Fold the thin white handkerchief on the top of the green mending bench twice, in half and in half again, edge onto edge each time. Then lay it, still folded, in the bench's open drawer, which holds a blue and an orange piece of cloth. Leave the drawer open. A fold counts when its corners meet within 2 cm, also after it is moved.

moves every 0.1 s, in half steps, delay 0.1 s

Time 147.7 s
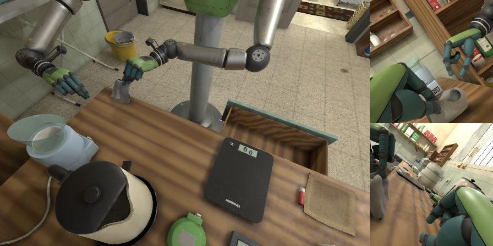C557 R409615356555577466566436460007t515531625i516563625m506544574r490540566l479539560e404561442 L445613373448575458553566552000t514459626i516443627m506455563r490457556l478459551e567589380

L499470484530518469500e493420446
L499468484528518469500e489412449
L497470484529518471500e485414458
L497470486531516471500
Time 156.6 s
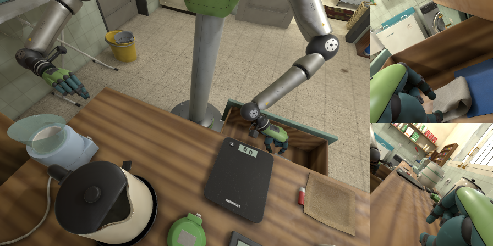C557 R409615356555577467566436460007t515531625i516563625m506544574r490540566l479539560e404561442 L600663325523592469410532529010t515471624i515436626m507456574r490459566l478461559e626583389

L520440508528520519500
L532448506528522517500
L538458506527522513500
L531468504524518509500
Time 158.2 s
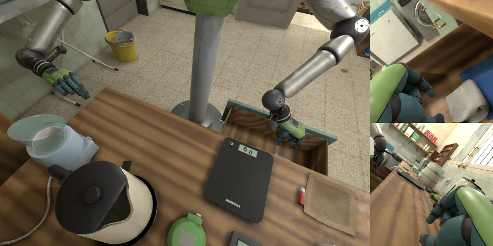C557 R409615356554577467566436460007t515531625i516563625m506544574r490540566l479539560e404561442 L605655326515597481412522541017t515475624i515431626m507456575r490459566l478461559e635575390

L492546491493496495500
L494542493
L497534495
L497524496
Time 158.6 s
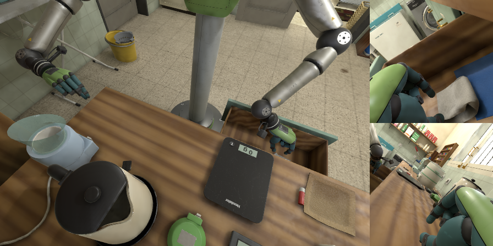C557 R409615356554577467566436460007t515531625i516563625m506544574r490540566l479539560e404561442 L604664324518596477411526538017t515475624i515431626m507456575r490459566l478461559e629581390

L500514498
L500504500
hold
hold
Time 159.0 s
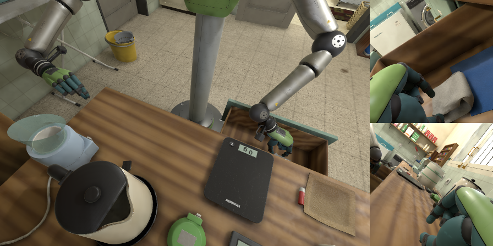C557 R409615356555577467566436460007t515531625i516563625m506544574r490540566l479539560e404561442 L604667323518596477411526538017t515475624i515431626m507456575r490459566l478461559e629582390

L500506498503500505500
L500512498504500509500
L500516498
L500516500500500502500
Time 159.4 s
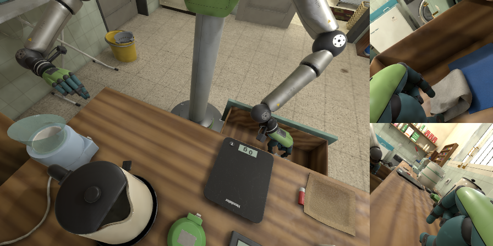C557 R409615356555577467566436460007t515531625i516563625m506544574r490540566l479539560e404561442 L603669323514597479410522539017t515475624i515431626m507456575r490459566l478461559e629582390

L500512500
L500508500
L500506500
hold
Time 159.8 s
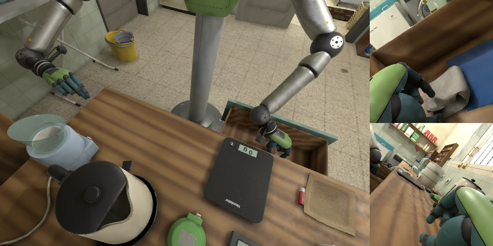C557 R409615356555577467566436460007t515531625i516563625m506544574r490540566l479539560e404561442 L603671323514597479410522539017t515475624i515431626m507456575r490459566l478461559e628583390

L500500500
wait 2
L500502500
L500504500
L500504500
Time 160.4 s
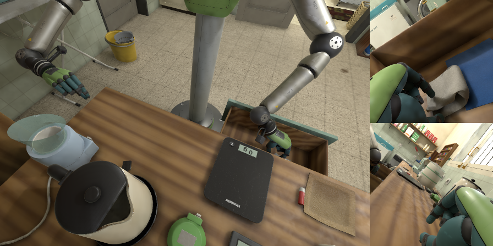C557 R409615356555577467566436460007t515531625i516563625m506544574r490540566l479539560e404561442 L603672323514597479410522539017t515475624i515431626m507456575r490459566l478461559e628584390

L500504500
L502504500
L502506500
Le497496495
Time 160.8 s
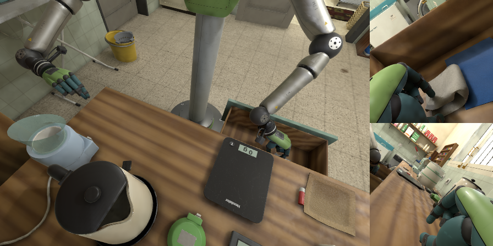C557 R409615356555577467566436460007t515531625i516563625m506544574r490540566l479539560e404561442 L604673323514597479410522539017t515475624i515431626m507456575r490459566l478461559e627584390

L498504500
L500504500
hold
L500500500
hold
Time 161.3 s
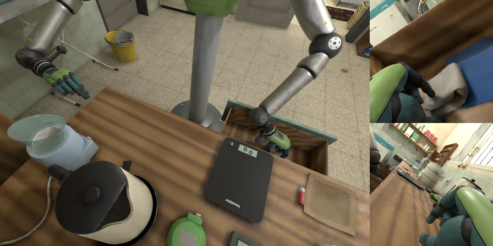C557 R409615356555577467566436460007t515531625i516563625m506544574r490540566l479539560e404561442 L603673323514597479410522539017t515475624i515431626m507456575r490459566l478461559e627584390

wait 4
L498500500i500502499
L496500501500498498500t500495500i500506499m500500499
L494500501499498496500t501491499i501510498m500500497r500500497l501500498
L494500501497500495500i501507499
L494502501496500493500t501490498i501509498m500500497r500500497l501499497
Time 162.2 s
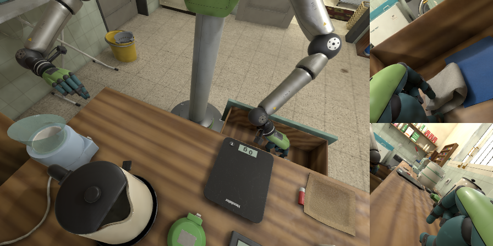C557 R409615356555577467566436460007t515531625i516563625m506544574r490540566l479539560e404561442 L602673323516596478410524538008t516470624i516438624m507456573r490459564l479461558e625585389

L496502503499500494500t500492498i500507498m500500497r500500497l501500498
L498500502499500496500m500500497l501500498
Li500503499m500500497r500500497l500500498
Lt499500500i500500501m500500497l500500498
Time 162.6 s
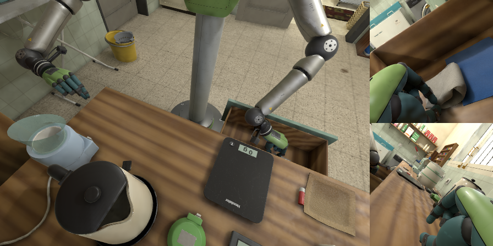C557 R409615356555577467566436460007t515531625i516563625m506544574r490540566l479539560e404561442 L602673324520595477411527538000t516461622i517446622m507456569r490459561l479460555e624585389

Lt499503501i499498501m500500497r500499497l500500498
Li499497502m500500497l500499498
Lt500504501i500497501m500500499r500499499l500499500
Lt500503501i499497501m500500502r500500502l500500501
Lm499500503r500500503l500501502
Lm499500503l501501502
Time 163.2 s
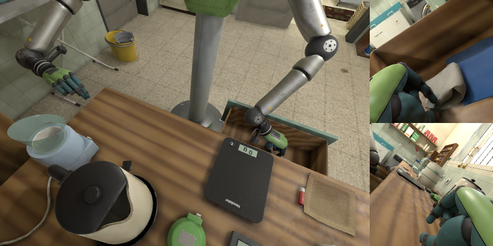C557 R409615356555577467566436460007t515531625i516563625m506544574r490540566l479539560e404561442 L602673324520595477411527538001t515465623i516442624m507456567r490459559l478460554e624586389

Lm500500503r500500502l501500502
L500494500
L500484500t500501501i500499501m500500502r500501502l500500502
L500474500t500504501i499495501m500500502r500500502
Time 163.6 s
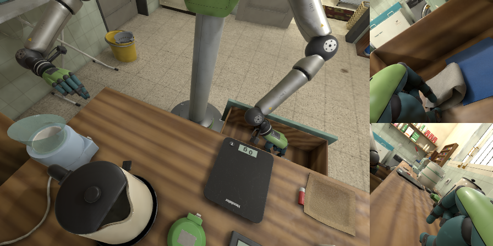C557 R409615356555577467566436460007t515531625i516563625m506544574r490540566l479539560e404561442 L602672324520595477411527538002t515466623i516441625m507456570r490459562l479460556e625585389

L502462502m500500502r500500502l500500502
L507454503505504505500t500503500m500500502r500500502l500500502
L513452505513510514500t500502500i500498500m500500502r500500502
L518452508520514518500
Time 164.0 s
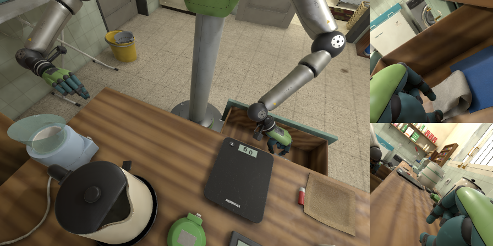C557 R409615356555577467566436460007t515531625i516563625m506544574r490540566l479539560e404561442 L603664324516596479412524540008t515470624i515437625m507456572r490459564l479460558e632579390

L521448510523516522500m500500502r500501501l500501501
L518452508521514520500
L514462507515510515500e537454511
L507478505510506510500
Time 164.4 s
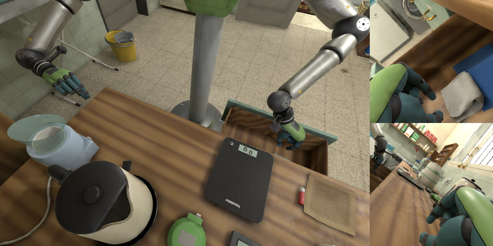C557 R409615356555577467566436460007t515531625i516563625m506544574r490540566l479539560e404561442 L606654327501600493414504551009t515471624i515436625m507456574r490460566l478461560e643567393

hold
hold
hold
L503480504502502500500t500503500i500497500
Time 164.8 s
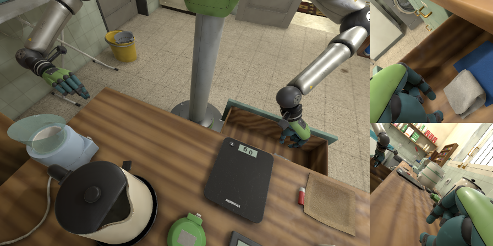C557 R409615356555577467566436460007t515531625i516563625m506544574r490540566l479539560e404561442 L607652327498600497415500553010t515471624i515436625m507456575r490460566l478461560e644566394

L501456506502504498500t500505500i500495500
L502432508502506498500
L500416508502508500500
L502406510502508500500
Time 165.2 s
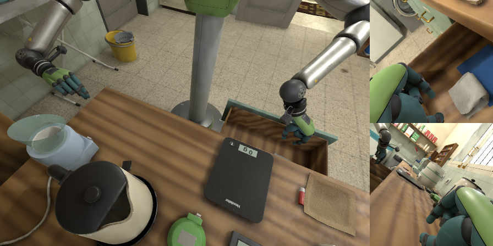C557 R409615356555577467566436460007t515531625i516563625m506544574r490540566l479539560e404561442 L607641329499600498417500556016t515475624i515431625m507456575r490460566l478461560e649560396

L502408510504508497500
L500420508502506498500
L500436508502504500500
L501450506502504500500
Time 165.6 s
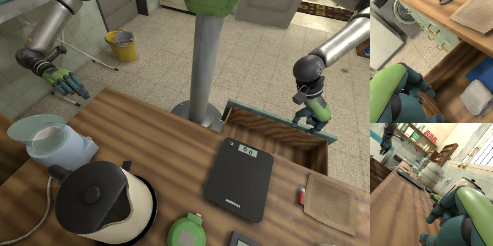C557 R409615356555577467566436460007t515531625i516563625m506544574r490540566l479539560e404561442 L607622331500600499420500560017t515475624i515431625m507456575r490460566l478461560e653552399

L501466504502504500500
L500482502
hold
hold
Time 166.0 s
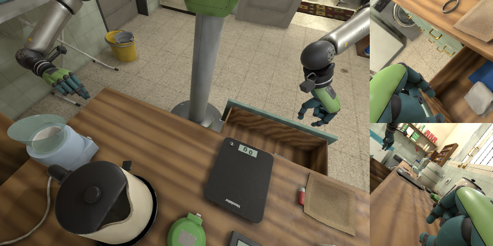C557 R409615356555577467566436460007t515531625i516563625m506544574r490540566l479539560e404561442 L608615331500600500421500561017t515475624i515431625m507456575r490460566l478461560e654551400

hold
hold
hold
hold
